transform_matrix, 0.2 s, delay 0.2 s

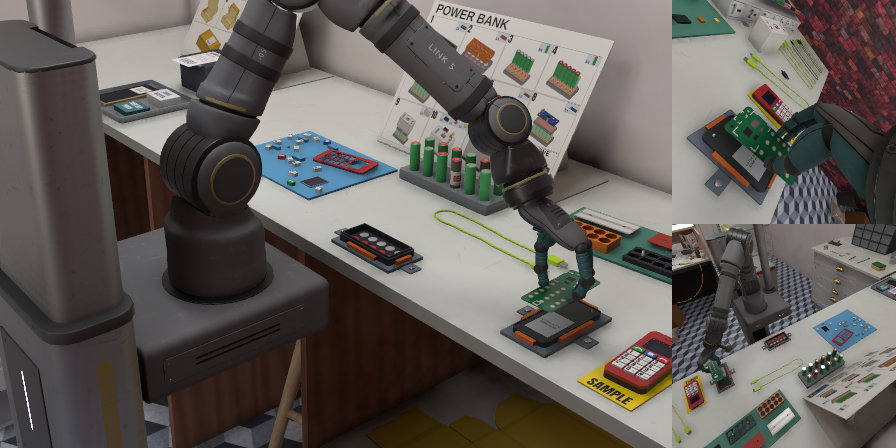R 364 -330 74, 0 1 -100, 7 -100 -1, 33, tips 12 16 104, 18 60 106, 3 63 105. Base. Camera -480 -923 640, 56 70 -44, 78 -63 0
matrix: 0.997 0.071 -0.001 0.364 0.071 -0.997 0.005 -0.330 0.000 -0.005 -1.000 0.074; gripper: 0.033; thumb: 0.012 0.016 0.104; index: 0.018 0.060 0.106; middle: 0.003 0.063 0.105
base: 0.000 0.000 0.000

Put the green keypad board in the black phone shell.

matrix: 1.000 0.015 0.001 0.355 0.015 -1.000 -0.005 -0.358 0.001 0.005 -1.000 0.051; gripper: 0.018; thumb: 0.014 0.027 0.102; index: 0.017 0.054 0.104; middle: 0.003 0.059 0.105
